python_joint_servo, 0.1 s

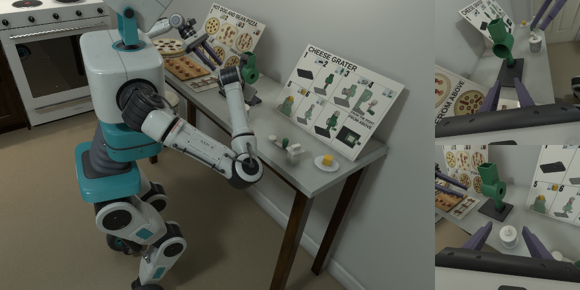R joints 56 37 -49 130 -125 77 46, 469 -20 126, 52 56 -65, 57 -79 -23, 85. L joints 11 68 4 112 103 -66 135, 487 284 120, 49 -64 -59, -85 -49 -18, 39. Torso joints 309. Base. Camera -81 -984 737, 34 72 -61, 92 -39 5
right.servo_j([0.984, 0.648, -0.847, 2.262, -2.180, 1.351, 0.795])
right.gripper.move(0.085)
left.servo_j([0.192, 1.192, 0.071, 1.958, 1.797, -1.145, 2.352])
left.gripper.move(0.039)
torso.move(0.309)
base.move(0.000, 0.000, 0.000)

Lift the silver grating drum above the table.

right.servo_j([0.980, 0.685, -0.896, 2.342, -2.260, 1.366, 0.735])
left.servo_j([0.193, 1.192, 0.071, 1.958, 1.796, -1.145, 2.353])
